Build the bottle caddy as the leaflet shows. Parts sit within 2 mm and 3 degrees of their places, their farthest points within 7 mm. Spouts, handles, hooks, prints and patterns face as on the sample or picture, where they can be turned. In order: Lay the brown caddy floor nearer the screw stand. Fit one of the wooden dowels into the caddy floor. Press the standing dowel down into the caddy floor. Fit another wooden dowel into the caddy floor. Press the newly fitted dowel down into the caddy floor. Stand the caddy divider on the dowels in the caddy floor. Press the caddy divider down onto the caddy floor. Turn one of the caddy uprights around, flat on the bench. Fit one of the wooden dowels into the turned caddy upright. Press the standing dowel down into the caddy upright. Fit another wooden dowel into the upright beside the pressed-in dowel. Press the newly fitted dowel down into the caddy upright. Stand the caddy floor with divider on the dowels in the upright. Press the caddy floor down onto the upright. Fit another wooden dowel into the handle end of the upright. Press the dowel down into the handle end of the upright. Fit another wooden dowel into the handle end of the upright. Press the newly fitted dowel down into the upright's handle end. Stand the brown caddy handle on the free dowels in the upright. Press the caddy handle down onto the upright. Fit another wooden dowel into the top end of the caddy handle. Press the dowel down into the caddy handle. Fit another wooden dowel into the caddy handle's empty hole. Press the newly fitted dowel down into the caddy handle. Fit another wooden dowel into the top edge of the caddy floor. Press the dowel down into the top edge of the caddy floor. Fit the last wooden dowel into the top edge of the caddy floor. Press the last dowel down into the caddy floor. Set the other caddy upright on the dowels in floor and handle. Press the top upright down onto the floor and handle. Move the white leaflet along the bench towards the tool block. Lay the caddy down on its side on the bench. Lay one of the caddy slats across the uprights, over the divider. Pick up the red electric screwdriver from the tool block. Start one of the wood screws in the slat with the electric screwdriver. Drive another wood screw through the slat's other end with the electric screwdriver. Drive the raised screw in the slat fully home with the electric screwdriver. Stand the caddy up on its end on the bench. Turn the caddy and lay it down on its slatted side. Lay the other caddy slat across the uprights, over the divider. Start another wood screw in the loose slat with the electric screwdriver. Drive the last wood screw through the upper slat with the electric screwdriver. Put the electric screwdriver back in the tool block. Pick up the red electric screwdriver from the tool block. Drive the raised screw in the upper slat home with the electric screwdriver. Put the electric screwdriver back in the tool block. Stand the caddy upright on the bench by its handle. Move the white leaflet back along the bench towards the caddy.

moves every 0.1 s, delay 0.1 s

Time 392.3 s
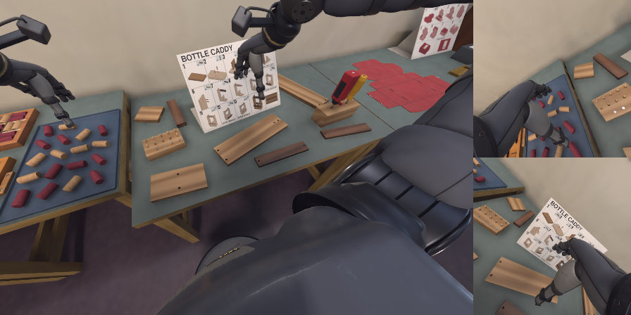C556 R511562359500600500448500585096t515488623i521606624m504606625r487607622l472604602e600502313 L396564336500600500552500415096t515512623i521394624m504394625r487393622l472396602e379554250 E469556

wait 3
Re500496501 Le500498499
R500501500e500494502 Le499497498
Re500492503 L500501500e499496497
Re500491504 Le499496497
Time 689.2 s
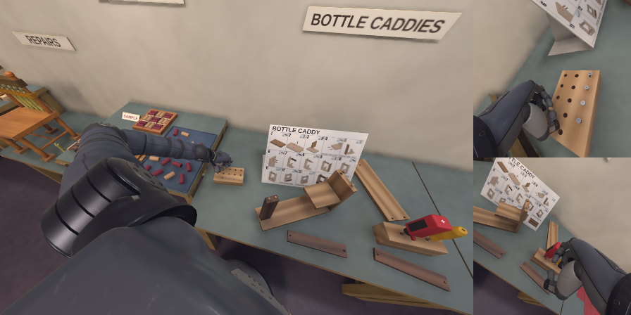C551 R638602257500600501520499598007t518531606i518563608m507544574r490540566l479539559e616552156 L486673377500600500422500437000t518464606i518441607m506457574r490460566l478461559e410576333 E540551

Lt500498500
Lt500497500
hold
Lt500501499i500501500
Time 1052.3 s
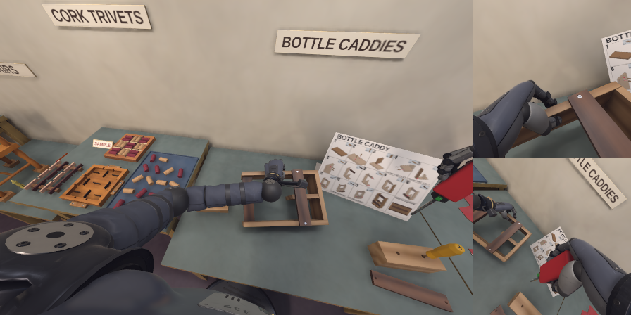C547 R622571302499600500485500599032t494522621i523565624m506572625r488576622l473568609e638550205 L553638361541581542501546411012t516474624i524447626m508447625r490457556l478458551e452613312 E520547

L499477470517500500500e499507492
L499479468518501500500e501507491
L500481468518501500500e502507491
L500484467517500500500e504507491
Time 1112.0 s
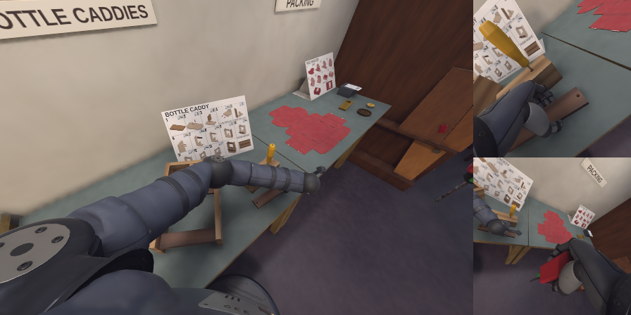C547 R622552303500600500485500599032t494522621i522565624m505572625r487576622l473568609e639547213 L554656355506600506552502415040t516480624i521425625m504425625r487426622l472429609e486587323 E520547

L499481499
L497472498500503500500
L494465496499507501500e486482515
L487460494498510502500e479478519
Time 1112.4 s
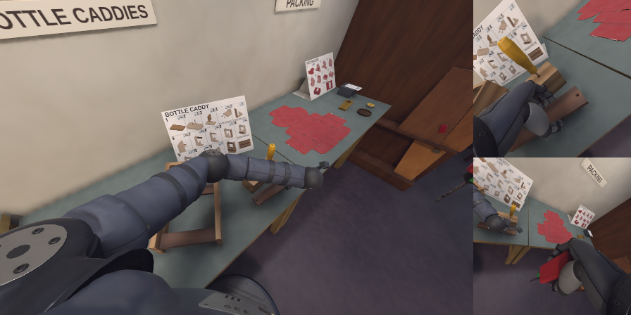C547 R622552303500600500485500599032t494522621i522565624m505572625r487576622l473568609e639547213 L553645354506600505548502412040t516480624i521425625m504425625r487426622l472429609e482582328 E520547

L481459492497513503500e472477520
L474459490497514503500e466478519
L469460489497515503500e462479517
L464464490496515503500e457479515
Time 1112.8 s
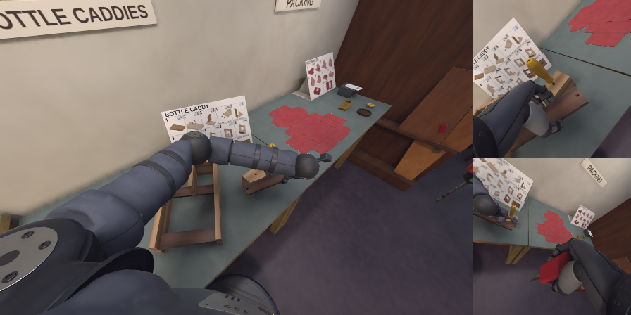C547 R622552303500600500485500599032t494522621i522565624m505572625r487576622l473568609e639547213 L542627350503600501530500405040t516480624i521425625m504425625r487426622l472429609e469573336 E520547

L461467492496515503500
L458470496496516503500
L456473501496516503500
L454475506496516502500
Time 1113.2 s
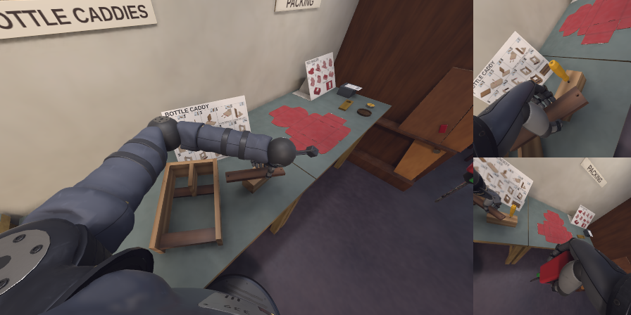C547 R622552303500600500485500599032t494522621i522565624m505572625r487576622l473568609e639547213 L525614348498600496507496400022t515468622i521433624m504429624r487428621l472429609e447565339 E520547

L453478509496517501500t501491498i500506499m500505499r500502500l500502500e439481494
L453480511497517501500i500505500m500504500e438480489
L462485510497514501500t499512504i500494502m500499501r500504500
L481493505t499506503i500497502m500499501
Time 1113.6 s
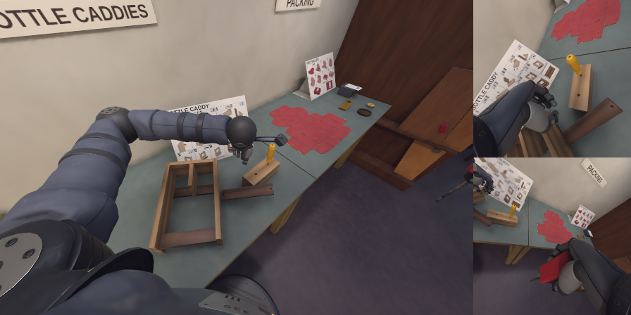C547 R622551303500600500485500599032t494522621i522565624m505572625r487576622l473568609e639547214 L506606352496600492484491402012t516463621i521438624m504433624r487431621l472431609e423557336 E520547

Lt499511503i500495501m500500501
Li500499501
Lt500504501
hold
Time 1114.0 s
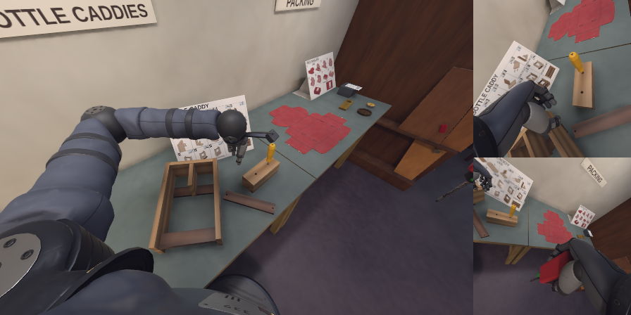C547 R622551303500600500485500599032t494522621i522565624m505572625r487576622l473568609e639547214 L505605353495599491482490402025t515473624i521433626m504433625r487433621l472431609e421557335 E520547

hold
L502502497t500506500i500494500m500494500r500493501l500494500 B500500500
L507506494500501499500t500515500i500486500m500485500r500485501l501488500
L513513490501503499500t500517500i500484500m500484500r500484500l501486500
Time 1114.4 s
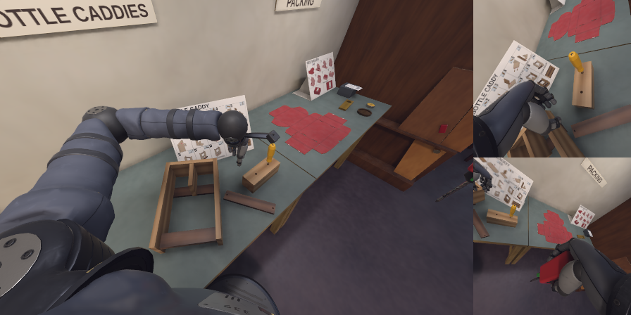C547 R622551303500600500485500599032t494522621i522565624m505572625r487576622l473568609e639547214 L507606351496600491482490402037t515479624i521427626m504427625r487426622l472425609e423558335 E520547

L518519486501503498500t500512500l501491500
L524524481501503497500
L528528478502503497500l500497500
L530531477502503497500r500499500
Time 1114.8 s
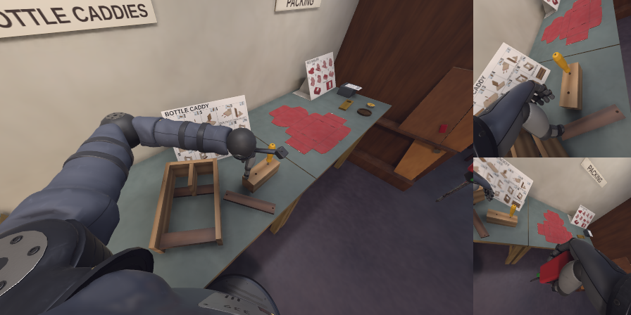C547 R622551303500600500485500599032t494522621i522565624m505572625r487576622l473568609e639547214 L516616344498600493477493403059t515491624i521416626m504416625r487416621l473415609e431564337 E520547

L530531477502503497500e529520502
L529532477502503496500e529520500
L527533479502502496500e527522498
L522535483502502496500
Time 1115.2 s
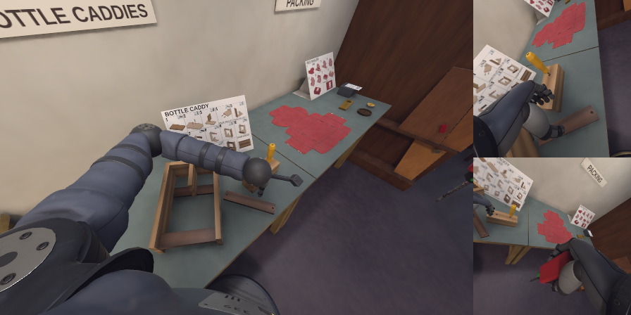C547 R622551303500600500485500599032t494522621i522565624m505572625r487576622l473568609e639546214 L529630335503600496473497404060t515491624i521416626m504416625r487415621l473414609e443574337 E520547

L518536487502502496500
L511535492502501497500
L505530496502501497500
L501522499e499509496
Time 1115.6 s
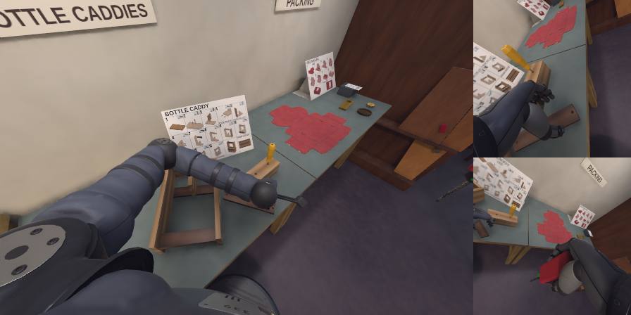C547 R622551303500600500485500599032t494522621i522565624m505572625r487576622l473568609e639546214 L535645331507600499471501404060t515491624i521416626m504416625r487415621l473414609e448584334 E520547

L499514500
L500506501500500499500
hold
hold
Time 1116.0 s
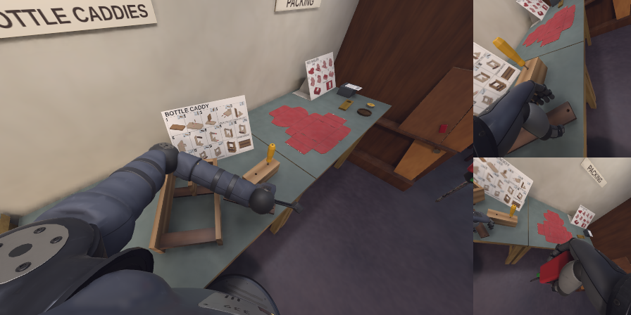C547 R622552303500600500485500599032t494522621i522565624m505572625r487576622l473568609e639547214 L535649331509600499471502404060t515491624i521416626m504416625r487415621l473414609e448585333 E520547

L499499500
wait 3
L499503499
L499506498501501500500
L499508498
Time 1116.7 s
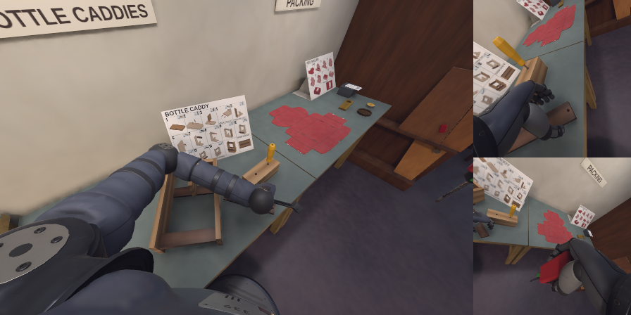C547 R622551303500600500485500599032t494522621i522565624m505572625r487576622l473568609e639547214 L535650331509600499470502405060t515491624i521416626m504416625r487415621l473414609e448586333 E520547

L499509499
L499509499500501500500
L500509499
L500508500
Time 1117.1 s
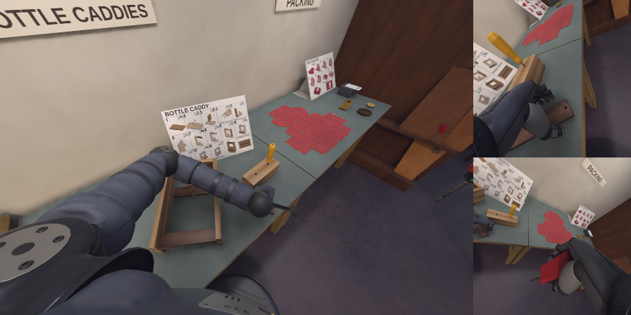C547 R622551303500600500485500599032t494522621i522565624m505572625r487576622l473568609e639547214 L535654331509600500469502405060t515491624i521416626m504416625r487415621l473414609e448588332 E520547

L500508500
L499506500
L499504500
hold
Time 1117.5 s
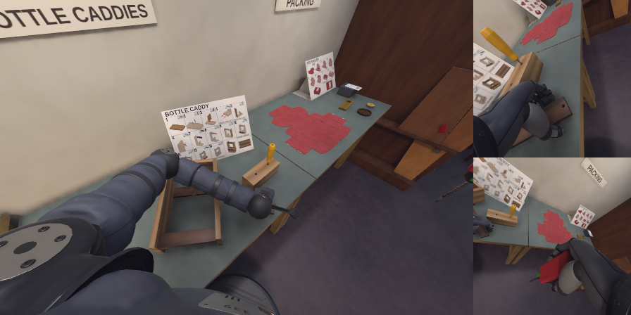C547 R622551303500600500485500599032t494522621i522565624m505572625r487576622l473568609e639547214 L535657331509600500469502405060t515491624i521416626m504416625r487415621l473414609e448589331 E520547

hold
Lt500495500i500503500m500504500r500504500l500504500
Rt512532492r502496500 Lt500487500i500511500m500512500r500512500l500512500
Lm500512500r500512500l500512500
Lt500489500i500512500m500512500r500512500l500511500
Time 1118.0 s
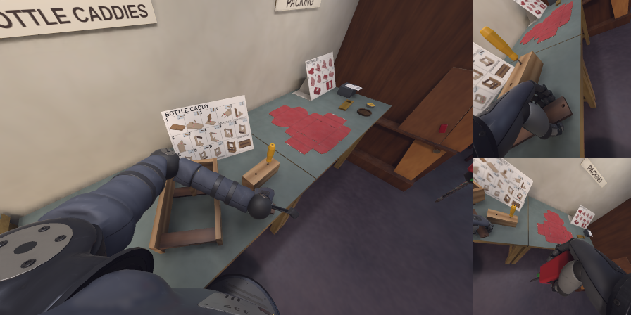C547 R622551303500600500485500599032t494522621i522565624m505572625r488577622l473568609e639547214 L535657331509600499469502405043t515483625i521424626m504425625r487425622l473424609e448589332 E520547

Lt500502500m500499500r500505500l500505500
Lt500496499i500503499m500500499r500501500
Lt501488498i500503499m500501499r500501500
Lt501482497i500505498m500504499
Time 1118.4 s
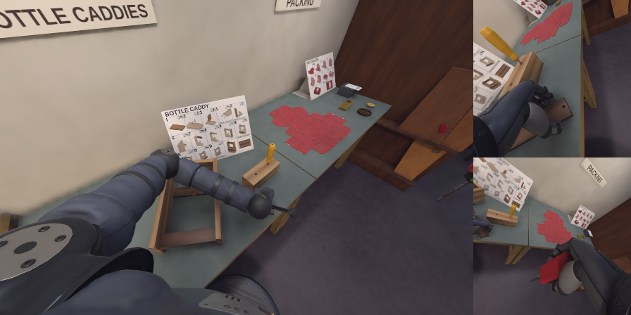C547 R622551303500600500485500599032t494522621i522565624m505572625r488577623l473568609e639547214 L535657331509600499469502405042t515484624i521427626m504426625r487427622l473429609e448589331 E520547

Lt501484497
Lt500484497i500509498m500505499l500502500
Lr501503499
hold
hold
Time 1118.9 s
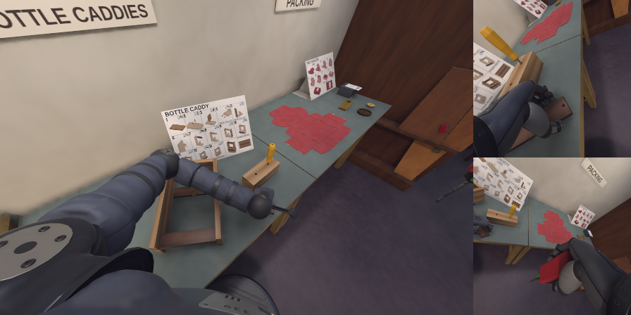C547 R622551303500600500485500599032t494522621i522565624m505572625r488577623l473568609e639547214 L535657331509600500469502405040t516482624i521427625m504427625r488427622l473431609e448589331 E520547

L499500496500502499500
L497500493500504499500
L495499488500507500500e494496502
L493499485500510500500e493494503
L492499484500511500500
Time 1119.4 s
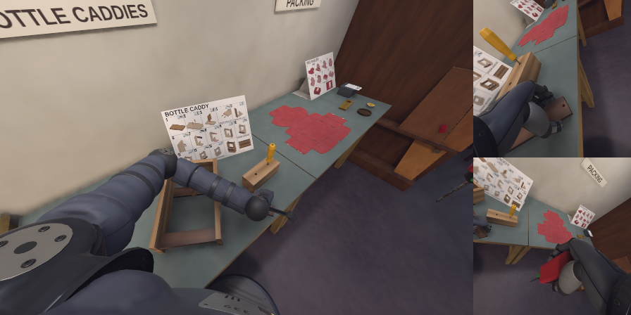C547 R622551303500600500485500599032t494522621i522565624m505572625r488577623l473568609e639547214 L533657327509600499462502408040t516482624i521427625m504427625r488427622l473431609e445588332 E520547

L491499484500511500500
Rt514532492r500495499 L491500484500511500500
L491500485500510500500
L493500488500508500500
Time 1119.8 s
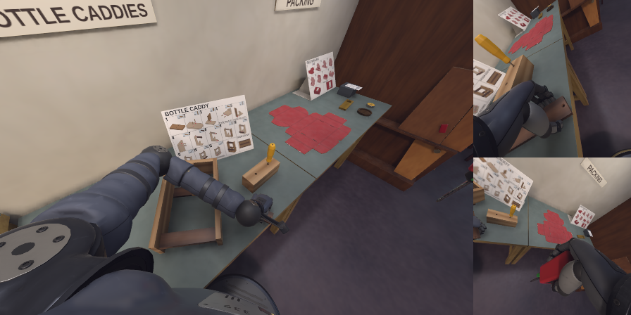C547 R622551303500600500485500599032t494522621i522565624m505572625r488576622l473568609e639546214 L530656320508600497447502415040t516482624i521427625m504427625r488427622l473431609e440586332 E520547

L495500492500506500500
L497500496
Lt499489498i500506499m500504499r500501500
Lt500496500i500502500m500501500
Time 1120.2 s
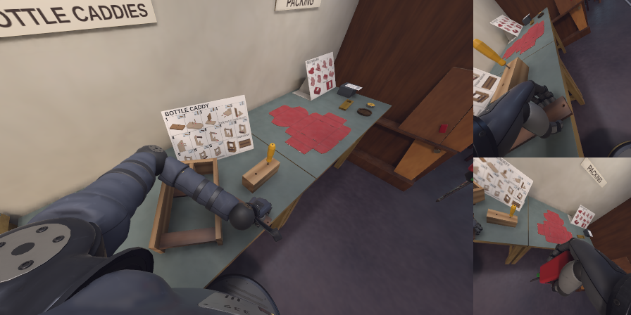C547 R622551303500600500485500599032t494522621i522565624m505572625r488576622l473568609e639546214 L528656318508600497441502419040t515482624i521427625m504427625r488427622l473431609e438586332 E520547

Lt500501500i500499500m500499500r500499500l500499500
Lt500502500i500498500m500498500r500498500l500497500
Lt500503500i500496500m500496500r500496500l500496500
Lt500504500i500496500m500496500r500495500l500495500
Lt500508500i500491500m500491500r500489500l501486500
Lt500506500m500492500
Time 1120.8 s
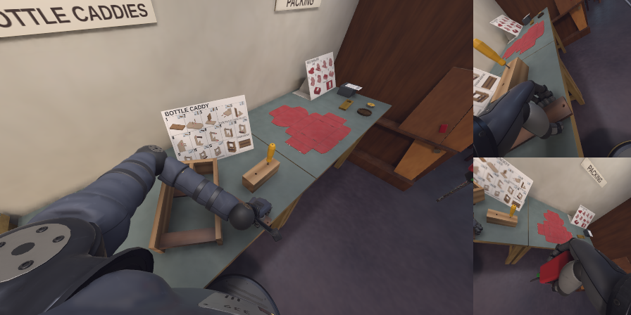C547 R622551303500600500485500599032t494522621i522565624m505572625r488576622l473568609e639546214 L528656318508600497441502419050t515487624i521422625m504422625r488422622l473426609e438586332 E520547

hold
Ll500497500
Ll499497500
Ll499498500
hold
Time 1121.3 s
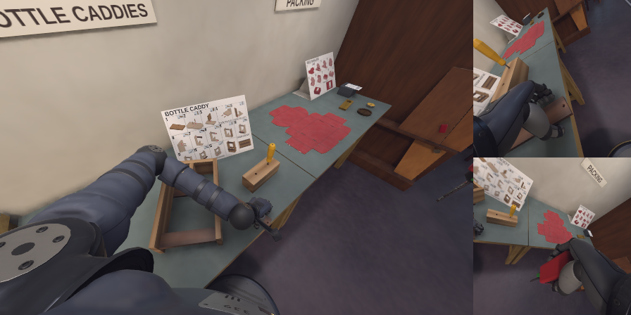C547 R622551303500600500485500599032t494522621i522565624m505572625r488576622l473568609e639546214 L528656318508600497441502419062t515492624i521415625m504415625r488414622l472412609e438586332 E520547

hold
L493499504
L486499509e485491501
L479499513500499500500e478489500
L475499516e473487499
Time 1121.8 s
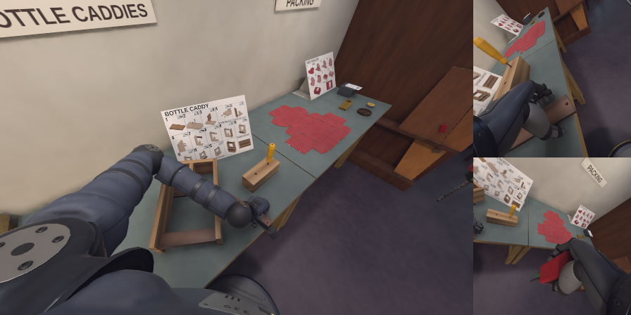C547 R622551303500600500485500599032t494522621i522565624m505572625r488576622l473568609e639546214 L524656320508600497442502419062t515492624i521415625m504415625r488414622l472412609e433583332 E520547

L473498517499499500500
L475499516
L482501511
L490503506
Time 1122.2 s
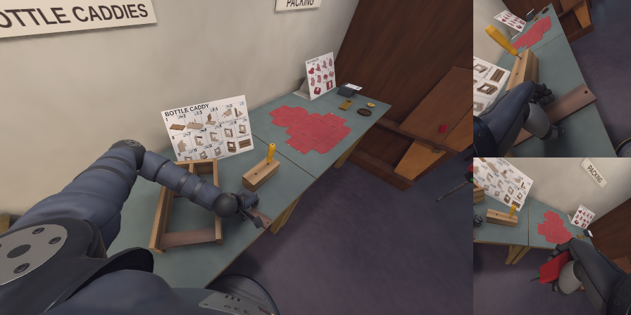C547 R622551303500600500485500599032t494522621i522565624m505572625r488576622l473568609e639547214 L514656327508600496443501418062t515492624i521415625m504415625r488414622l472412609e422579330 E520547

L496504502
L498504501500499500500
L499504500500499500500
hold
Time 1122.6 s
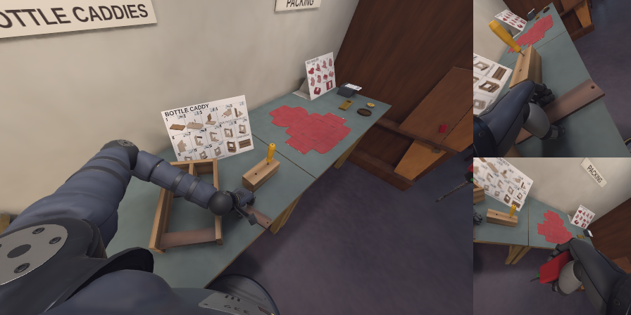C547 R622551303500600500485500599032t494522621i522565624m505572625r488576622l473568609e639547214 L512657328509600496443502418062t515492624i521415625m504415625r488414622l472412609e421579330 E520547

hold
L499502500m500499501
L499500500t500495500i500504500m500504501r500504500l500504500
Lt500487500i500512500m500512500r500512500l500512500
hold
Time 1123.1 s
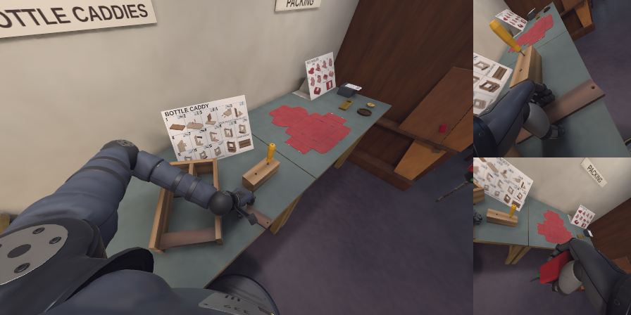C547 R622551303500600500485500599032t494522621i522565624m505572625r488576622l473568609e639547214 L512656328508600496443502418053t515487624i521420626m504419626r488419622l472418610e421579330 E520547

Lt500489500i500512500m500512500r500512500l500510500
Lt500501500i500501500m499500500r500506500
Lt501491499i499505499m500501500r500502499
Lt501478495i499509497m500502498r500503499
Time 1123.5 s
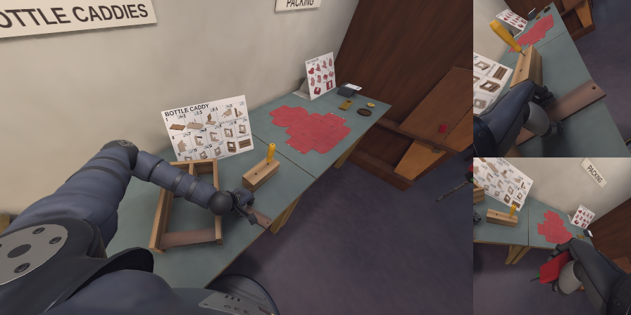C547 R622551303500600500485500599032t494522621i522565624m505572625r488576622l473568609e639547214 L512656328508600496443502418042t515484625i521426626m504426625r487427622l472427610e421579330 E520547

Lt502470492i499513497m500505498
Li500514497
Lt501472492i500517496m500508498l500503500
Li500518496r501504499
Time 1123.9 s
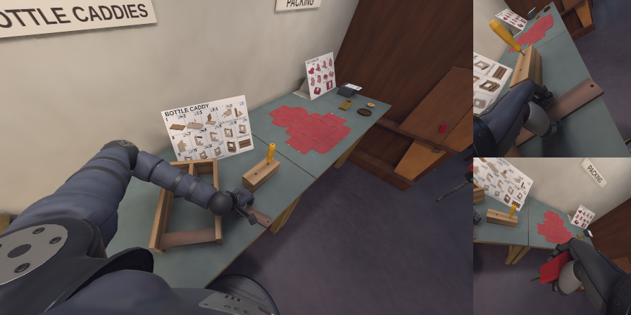C547 R622551303500600500485500599032t494522621i522565624m505572625r488576622l473568609e639547214 L512657328508600496443502418039t516480624i521426625m504426625r487427622l472429610e421579330 E520547

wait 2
L499498500
L499496500
L500493500
L500490500e500492503
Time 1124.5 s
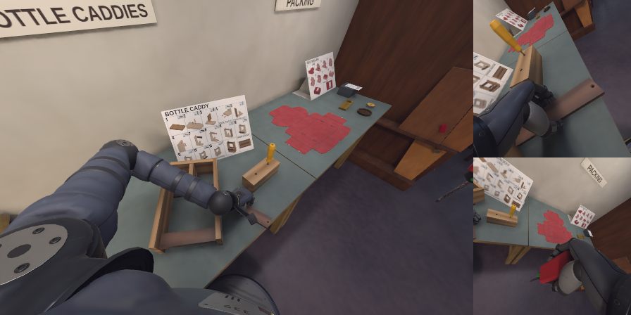C547 R622551303500600500485500599032t494522621i522565624m505572625r488576622l473568609e639546214 L512656328508600496443502418039t516480624i521426625m504426625r488427622l472430610e420578330 E520547

L500489500
L500489499
L500491500t499472492r500504499
L500494500
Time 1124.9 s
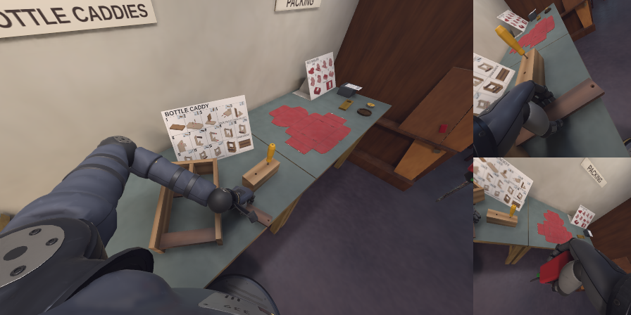C547 R622551303500600500485500599032t494522621i522565624m505572625r488576622l473568609e639547214 L512651328508600496443502418039t516480624i521426625m504426625r488427622l472430610e420576331 E520547

hold
hold
hold
Rt515532492i498484494r500495499
hold
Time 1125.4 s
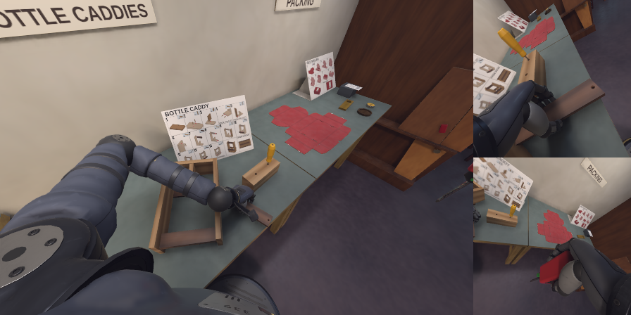C547 R622551303500600500485500599032t494522621i522565624m505572625r488576622l473568609e639547214 L512650328508600496443502418039t515480624i521426625m504426625r488426622l472430610e420575331 E520547

hold
L499494500
L499487500
L500476500
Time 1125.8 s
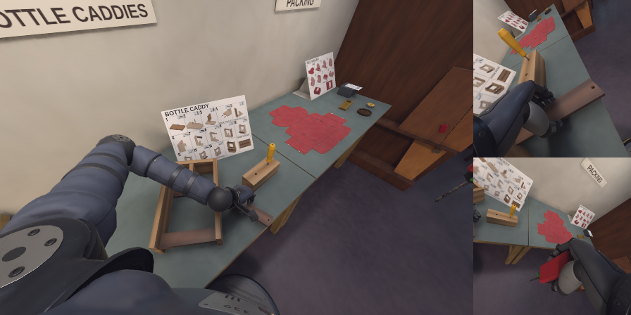C547 R622551303500600500485500599033t495522621i522566624m505572625r487576622l473568609e639547214 L512649328508600496443502418039t515480624i521426625m504426625r488426622l472430610e420574331 E520547

L500468500e497481504
L499464500e497478504
L499465500e496479503
Rt513533492m500488496 L500473499e498485502
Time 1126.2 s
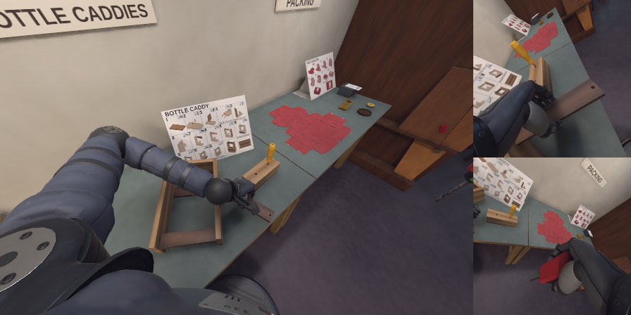C547 R622551303500600500485500599033t495522621i522566624m505572625r487576622l473568609e639546214 L512636328509600496443502418039t515480624i521426625m504426625r488426622l472430610e418566332 E520547

L500483499e500491501
L499492500e499496500
Le499498500
hold
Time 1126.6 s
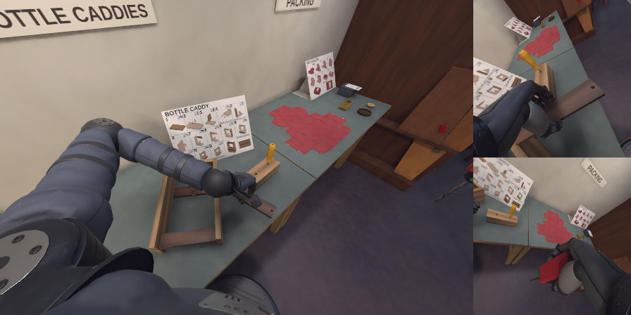C547 R622551303500600500485500599032t495522621i522566624m506572625r487576622l473568609e639547214 L512629328508600496443502418039t515480624i521426625m504426625r487426622l472430610e417564333 E520547

hold
hold
hold
Re500495497 L500500500e501497500
R499500500e500492494 Le502495500
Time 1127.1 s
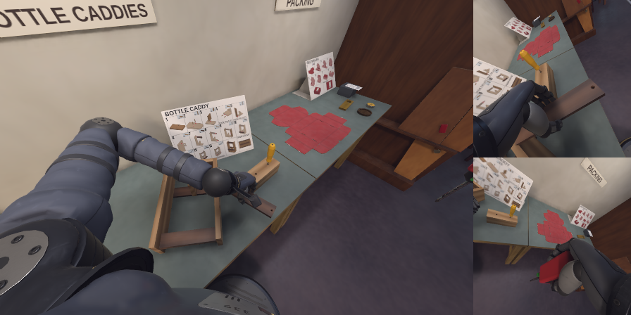C547 R622551303500600500485500599032t495522621i522566624m506572625r487576622l473568609e639546213 L512629328508600496443502418039t515480624i521426625m504426625r487426622l472430610e418563333 E520547

Re500489492 Le502494499
Re499488492 Le501494499
R500499499e499486491 Le502493499
Re499487492 Le502494498
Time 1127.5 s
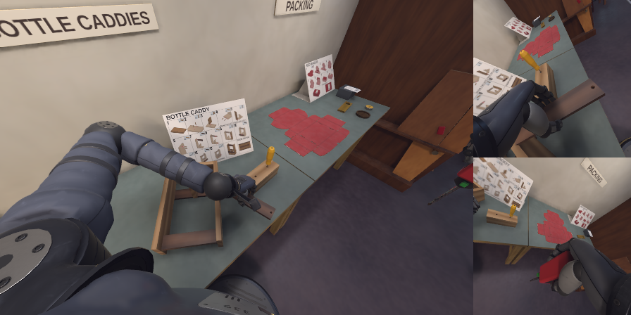C547 R622558303500600500485500599032t495522621i522566624m506572625r487576622l473568609e639547210 L512635328508600496443502418039t515480624i521426625m504426625r487426622l472430610e418566332 E520547

Rt512533492r501495499e499484492 Le502492498
Re499483492 Le502491498
R499498499e499482492 Le503491498
Re499482492 Le503491498
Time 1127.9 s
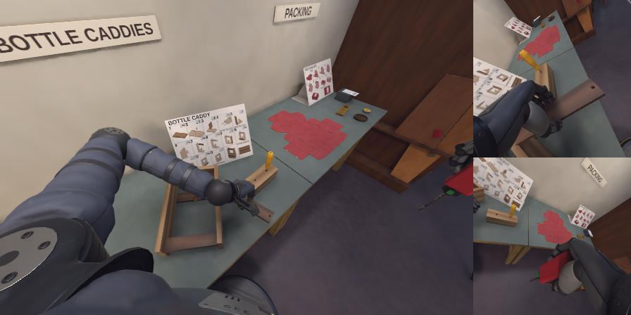C547 R622566303500600500485500599032t494522621i522566624m506572625r488576622l473568609e638548207 L512644328508600496443502418039t515480624i521426625m504426625r488426622l472430610e419571331 E520547

Re499485494 Le502493498
Re499489497 Le501494499
R500498500 L499499500
hold
